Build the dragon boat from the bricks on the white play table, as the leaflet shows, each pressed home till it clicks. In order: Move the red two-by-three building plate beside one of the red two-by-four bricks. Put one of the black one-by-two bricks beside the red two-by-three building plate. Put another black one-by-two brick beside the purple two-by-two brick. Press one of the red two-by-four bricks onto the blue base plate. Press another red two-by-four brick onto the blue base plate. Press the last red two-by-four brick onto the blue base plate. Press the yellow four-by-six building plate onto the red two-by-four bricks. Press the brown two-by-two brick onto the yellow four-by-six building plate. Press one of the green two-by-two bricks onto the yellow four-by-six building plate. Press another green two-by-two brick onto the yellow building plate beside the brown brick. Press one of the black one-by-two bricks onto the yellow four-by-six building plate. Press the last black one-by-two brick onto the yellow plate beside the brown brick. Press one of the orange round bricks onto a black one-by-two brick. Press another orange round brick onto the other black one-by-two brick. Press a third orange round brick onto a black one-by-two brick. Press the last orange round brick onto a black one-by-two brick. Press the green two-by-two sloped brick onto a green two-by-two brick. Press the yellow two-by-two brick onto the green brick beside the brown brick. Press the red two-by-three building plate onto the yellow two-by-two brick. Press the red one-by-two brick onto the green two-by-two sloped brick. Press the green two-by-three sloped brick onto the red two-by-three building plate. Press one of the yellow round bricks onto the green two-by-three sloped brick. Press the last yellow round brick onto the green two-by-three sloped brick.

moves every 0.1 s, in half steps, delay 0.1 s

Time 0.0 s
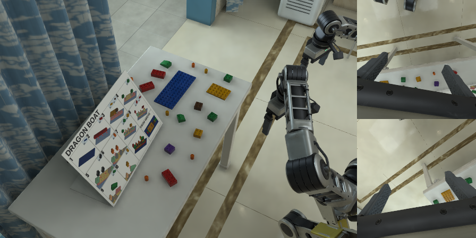C552 R621746501500600500421500438110e686723509 L579741435500600500422500438110e576695363

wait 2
L499498497
L498496495502498501500
L496494491
L495490488502496501500
L494488486504494500500e508500480
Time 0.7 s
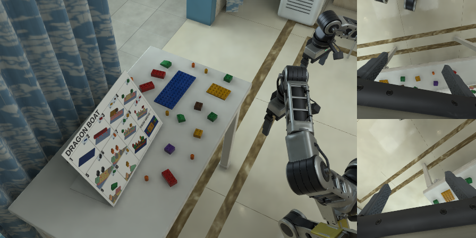C552 R622746501500600500421500438110e686723509 L579740433500600501422500437110e576695361

L494488481506494501500e509500473
L493486478506494501500e508502471
L493484474506492501500e508504468
L492482471506490501500e509508464
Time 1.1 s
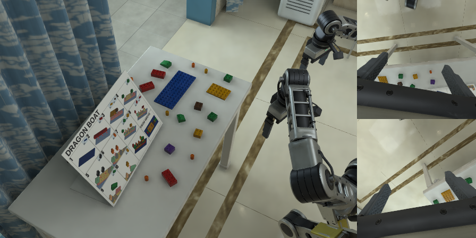C552 R621746501500600500421500438110e686723509 L577737429499600505425503433110e578696354

L493482469507490499500e510510460
L494482468509492500500e510512458
L494482463509492500500e511516454
L496482460510490498500e511520454
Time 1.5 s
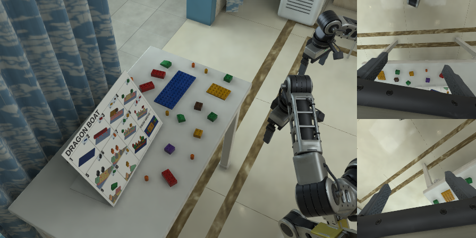C552 R621746501500600500421500438110e686723509 L576733422498599512430507429110e580698345

L498482461513490498500e510522451
L500484462513492498500e510526451
L501488460513492498500e509532453
L502490458513492496500e507538452
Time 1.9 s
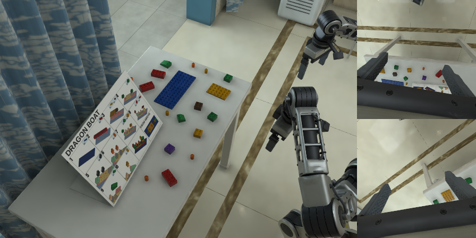C552 R622746501500600500421500438110e686723509 L576729413499598521435515425110e582705334

L505492460513494496500e505540455
L507494461513496496500e503544459
L509496464514498494500e502548461
L511500465516500495500e498552465
